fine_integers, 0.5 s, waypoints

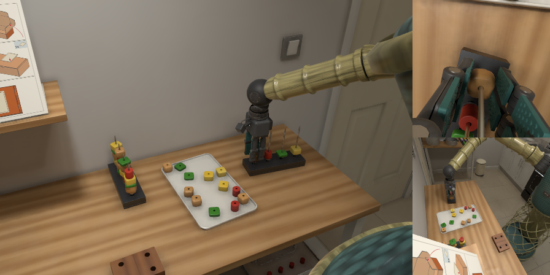R 826 -404 74, 0 1 -100, 97 -23 0, 30. Base. Camera 30 260 814, 72 -42 -55, -50 -86 1
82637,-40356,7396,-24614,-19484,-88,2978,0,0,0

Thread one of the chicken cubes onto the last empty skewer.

82627,-40388,7388,-24615,-19488,-95,3789,6,0,5
